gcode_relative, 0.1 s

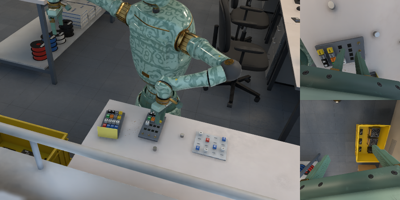R 442 -438 1054, 0 0 -100, 76 65 0, 110. L 403 330 844, 5 1 -100, 100 6 5, 27. Base. Camera 1208 927 1817, -59 -49 -65, -68 73 7

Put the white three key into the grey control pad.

T2 G91 G1 X-6.5 Y18.3 Z1.7 A0.3 B-0.1 C-5.6 S26.6
